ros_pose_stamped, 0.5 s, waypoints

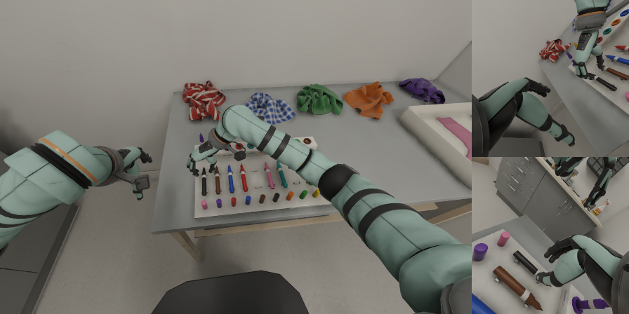R 471 42 71, -7 4 -100, -4 100 4, 30, tips 13 18 105, 20 60 105, 6 61 106. L 399 170 177, 0 0 -100, -100 0 0, 81, tips 13 10 103, 18 -89 104, 3 -90 105. Base. Camera 152 -10 540, 61 -9 -79, -13 -99 2
right_pose: {position: {x: 0.4711, y: 0.0422, z: 0.0708}, orientation: {x: 0.021, y: -0.999, z: -0.021, w: 0.036}}
right_gripper: {position: 0.0297}
right_thumb: {thumb_x: 0.0125, thumb_y: 0.0182, thumb_z: 0.1048}
right_index: {index_x: 0.0204, index_y: 0.0603, index_z: 0.1053}
right_middle: {middle_x: 0.0055, middle_y: 0.0605, middle_z: 0.1057}
left_pose: {position: {x: 0.3995, y: 0.1703, z: 0.1769}, orientation: {x: 0.708, y: -0.706, z: -0.001, w: 0.002}}
left_gripper: {position: 0.0806}
left_thumb: {thumb_x: 0.0127, thumb_y: 0.0103, thumb_z: 0.1033}
left_index: {index_x: 0.0178, index_y: -0.0891, index_z: 0.1042}
left_middle: {middle_x: 0.0034, middle_y: -0.0896, middle_z: 0.1052}
base: {forward: 0.0000, left: 0.0000, turn_left: 0.000}

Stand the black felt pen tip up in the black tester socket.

right_pose: {position: {x: 0.4708, y: 0.0467, z: 0.0554}, orientation: {x: -0.002, y: -0.991, z: -0.001, w: 0.130}}
right_gripper: {position: 0.0302}
right_thumb: {thumb_x: 0.0125, thumb_y: 0.0179, thumb_z: 0.1048}
right_index: {index_x: 0.0204, index_y: 0.0608, index_z: 0.1053}
right_middle: {middle_x: 0.0055, middle_y: 0.0603, middle_z: 0.1052}
left_pose: {position: {x: 0.3997, y: 0.1705, z: 0.1769}, orientation: {x: 0.708, y: -0.706, z: -0.002, w: 0.001}}
base: {forward: 0.0002, left: 0.0000, turn_left: 0.000}
